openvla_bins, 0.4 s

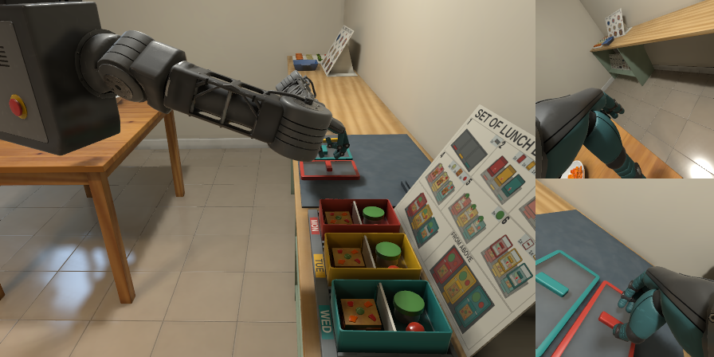R 179 -73 1106, 3 89 45, 100 -1 -5, 26, tips 15 26 125, 24 67 125, 6 68 125, -10 40 66. L -625 -347 1316, 3 90 44, -49 40 -77, 96, tips 15 12 123, 21 -106 124, 4 -106 125, -13 -107 122. Base. Camera 495, -3 -90 -44

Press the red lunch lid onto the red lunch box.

128 140 134 127 126 128 70 128 128 128 128 128 128 128 128 128 128 128 128 128 128 128 128 128 128 255 128 128 128 128 128 128 128 128 128 128 128 128 128 128 128
